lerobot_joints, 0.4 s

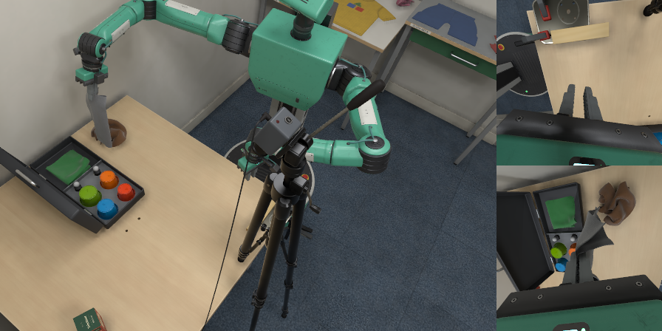R joints 124 85 -116 94 -91 82 105, 545 -624 329, 28 -3 -96, -95 11 -28, 3. L joints 100 24 -106 109 -85 75 -32, 505 39 222, 0 -1 -100, 91 -42 0, 16. Torso joints 620. Base. Camera 1294 264 1418, -56 -17 -81, -43 90 11
{"right_j1.pos": 124.3, "right_j2.pos": 85.4, "right_j3.pos": -116.3, "right_j4.pos": 94.1, "right_j5.pos": -91.3, "right_j6.pos": 81.6, "right_j7.pos": 105.1, "right_grip.pos": 2, "left_j1.pos": 100.2, "left_j2.pos": 24.2, "left_j3.pos": -106.1, "left_j4.pos": 109.1, "left_j5.pos": -84.9, "left_j6.pos": 75.2, "left_j7.pos": -32.2, "left_grip.pos": 14, "t1.pos": 619.8, "forward.pos": 0.0, "left.pos": 0.0, "turn_left.pos": 0.0}

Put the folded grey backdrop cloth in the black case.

{"right_j1.pos": 129.2, "right_j2.pos": 84.3, "right_j3.pos": -122.6, "right_j4.pos": 86.7, "right_j5.pos": -90.4, "right_j6.pos": 79.2, "right_j7.pos": 101.1, "right_grip.pos": 1, "left_j1.pos": 100.2, "left_j2.pos": 24.3, "left_j3.pos": -106.1, "left_j4.pos": 109.1, "left_j5.pos": -84.9, "left_j6.pos": 75.2, "left_j7.pos": -32.2, "left_grip.pos": 14, "t1.pos": 619.7, "forward.pos": 0.2, "left.pos": -0.1, "turn_left.pos": 0.0}
